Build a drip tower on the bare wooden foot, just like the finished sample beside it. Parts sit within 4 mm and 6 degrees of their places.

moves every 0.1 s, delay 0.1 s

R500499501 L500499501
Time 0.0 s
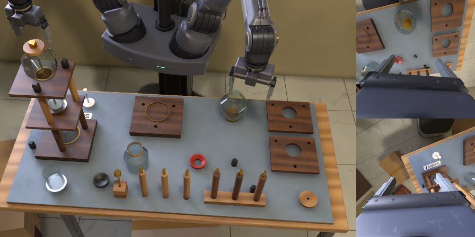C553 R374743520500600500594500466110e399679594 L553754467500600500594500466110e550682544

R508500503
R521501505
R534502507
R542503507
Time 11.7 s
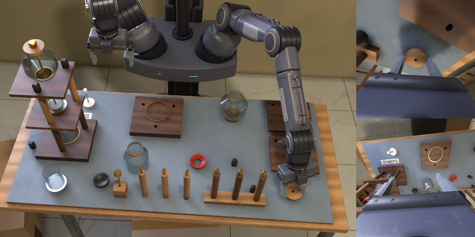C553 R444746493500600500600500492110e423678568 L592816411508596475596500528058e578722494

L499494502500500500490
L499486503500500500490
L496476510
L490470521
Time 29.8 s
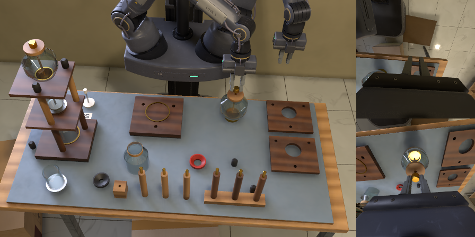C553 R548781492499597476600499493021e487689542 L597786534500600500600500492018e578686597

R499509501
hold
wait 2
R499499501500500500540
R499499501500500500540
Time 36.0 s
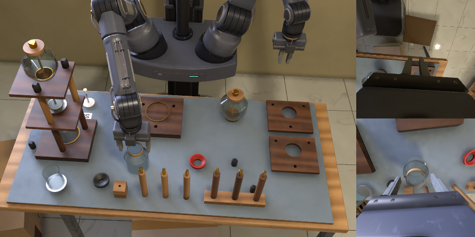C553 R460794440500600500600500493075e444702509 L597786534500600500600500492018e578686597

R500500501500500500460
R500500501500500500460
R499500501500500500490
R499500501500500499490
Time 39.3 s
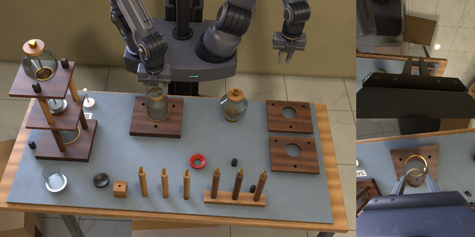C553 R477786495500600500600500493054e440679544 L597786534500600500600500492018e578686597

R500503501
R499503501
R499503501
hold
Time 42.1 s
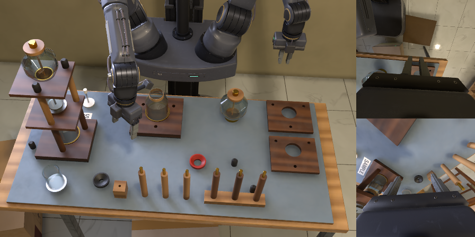C553 R450778444487599490565500424082e447691522 L597786533500600500600500492018e578686597

R473532465497519504500
R474533467497518504500
R477533471498517503500
R479531476498516503500
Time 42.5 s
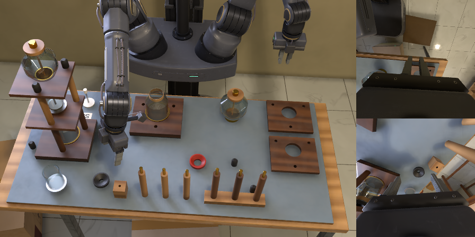C553 R440792430480597491542501409082e451704507 L597786533500600500600500492018e578686598

R484525482498514503500
R488521488498511502500
R492517494499506501500
R494514498
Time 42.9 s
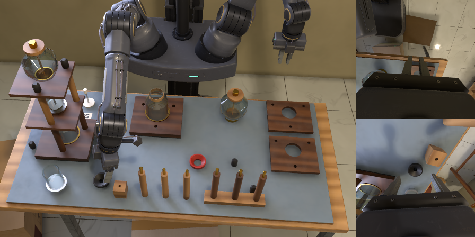C553 R434802424475597493528500404082e452714500 L597786534500600500600500492018e578686598

R497508500
hold
hold
hold
R496509501
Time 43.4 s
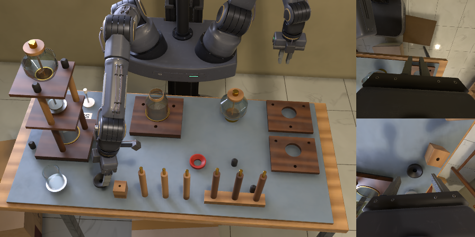C553 R434804423475597493527500404082e451716499 L597786534500600500600500492018e578686598

R493519502
R492525501
R493523500
R494518499
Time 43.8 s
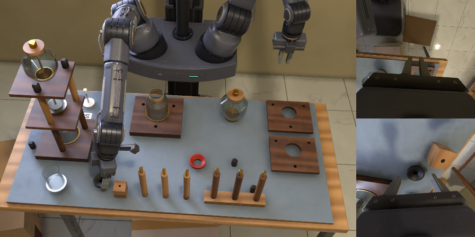C553 R431812423475597493527500404082e450720497 L597786533500600500600500492018e578686598

R496514500
R498507500
hold
hold
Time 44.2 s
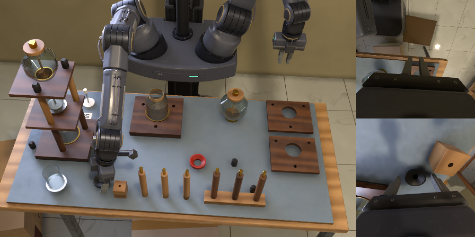C553 R430817423475597493527500404082e450722496 L597786534500600500600500492018e578686598

hold
R499499501500500500460
R499499501500500500460
R500499501500500500460
hold
R500499501499500500460
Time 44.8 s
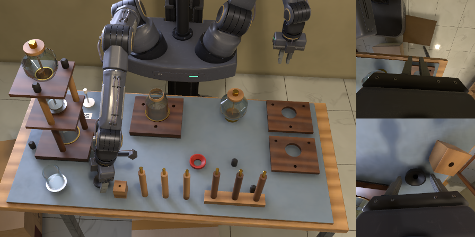C553 R430817423475597493528500404062e450722496 L597786534500600500600500492018e578686598

R499500501499500500460
R499500501500500500490
R499500501500500500490
R499495501500500500490
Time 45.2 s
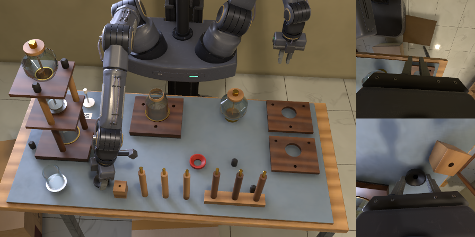C553 R430817423475597493528500404055e450722496 L597786534500600500600500492018e578686598

R500486501
R502475505
R506466512500499500500
R512460521500497500500
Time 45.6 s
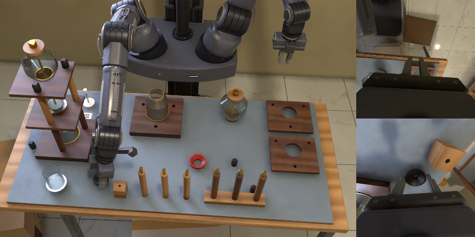C553 R431810424475597493528500404055e450716499 L597786533500600500600500492018e578686598

R517461529500495500500
R520463536500494500500
R522467539500494500500
R523469541501494500500
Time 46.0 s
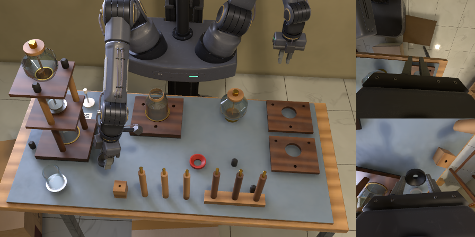C553 R438795436476596490535499406055e453698513 L597786534500600500600500492018e578686597

R524471542501494500500
R525473543501494500500
R526476543500494500500
R527479543500494500500
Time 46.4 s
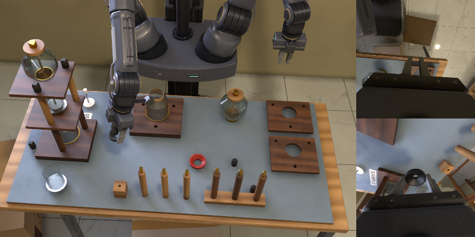C553 R448783453477597488543500410055e453686529 L597786534500600500600500492018e578686597

R528480545501493500500
R528484544501494500500
R530488545500494500500
R531493543500494500500
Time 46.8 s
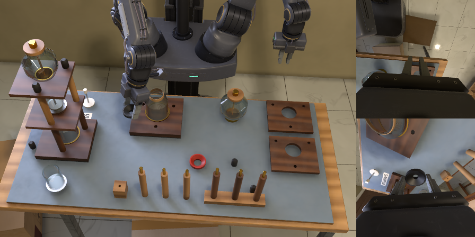C553 R459776472478596486551500414055e451678545 L597786534500600500600500492018e578686597

R530497541501494500500
R527502536501495500500
R523505531
R518507524500498500500
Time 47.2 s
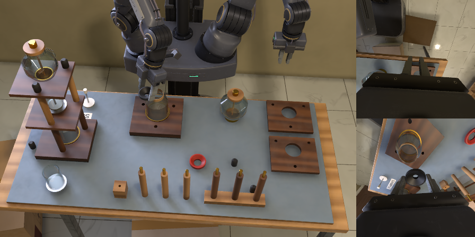C553 R471776488478596485558500418055e451676554 L597786534500600500600500492018e578686597

R513508518
R508508512
R503508505
R500506501
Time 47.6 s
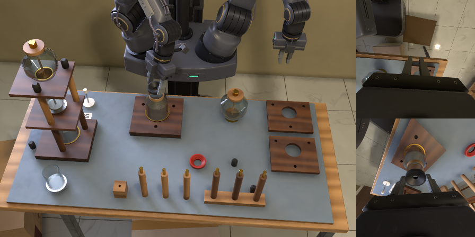C553 R476779494479596484559500419055e453676555 L597786534500600500600500492018e578686597

R499503500
R499501500
hold
hold
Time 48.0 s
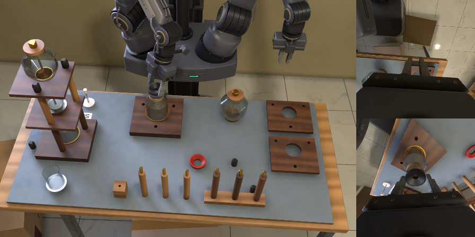C553 R476780494479596485559500419055e453676554 L597786534500600500600500492018e578686597

hold
R499502501
R500505502
R500505502
R500504501
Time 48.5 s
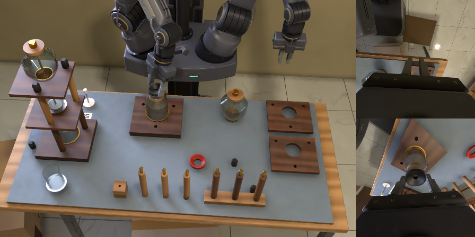C553 R476781494479596485559500419055e454676554 L597786534500600500600500492018e578686597

R499504500
R499505500
R499505500
R499505501
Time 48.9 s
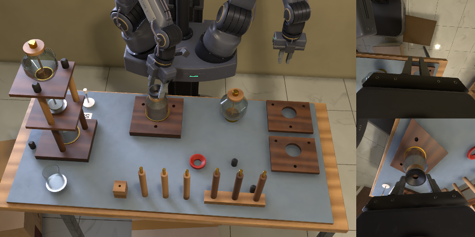C553 R477784494479596485559500419055e455676552 L597786534500600500600500492018e578686597

R499503501
hold
hold
R499500501500500499517 L499500500500500500530
hold
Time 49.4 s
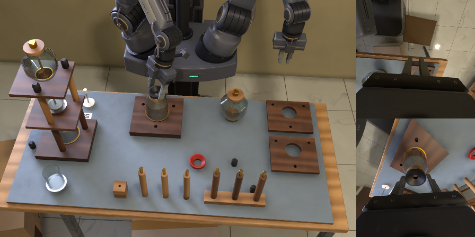C553 R477785494479597485559500419055e456676552 L597786534500600500600500492018e578686597

hold
hold
hold
hold
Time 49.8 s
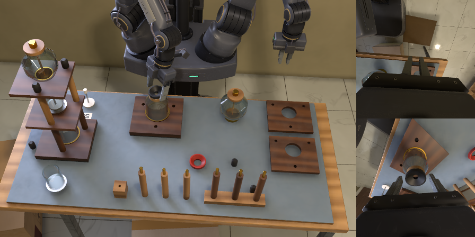C553 R476785494479597485559500419072e455676552 L597786533500600500600500492022e578686597

hold
hold
hold
hold
R501492502 L496498494
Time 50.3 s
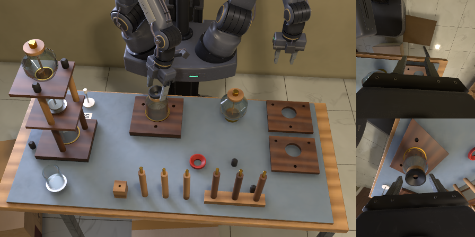C553 R476785494479597485559500419072e455676552 L597786533500600500600500492048e578686597

R504478504 L489496481499499500500
R501467506500499500500 L482493467498497500500
R490464508500497500500 L476491457497495500500
R474469509500493500500 L472490452496494500500
